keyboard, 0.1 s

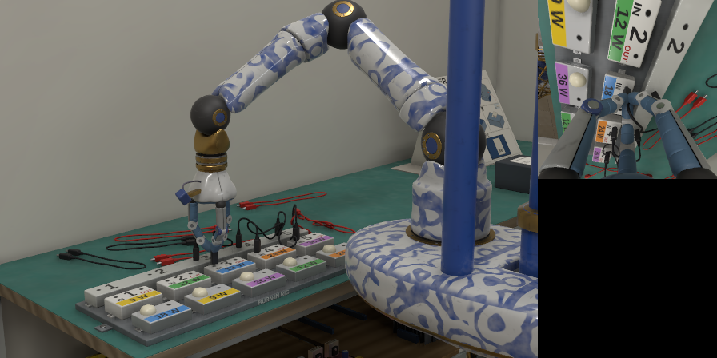R -116 515 1558, -1 100 1, -46 -1 89, 1, tips 0 -6 146, 7 5 148, -10 6 147. Base. Camera 599, 0 24 97, 100 2 0

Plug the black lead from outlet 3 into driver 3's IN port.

> d1 f3 z14
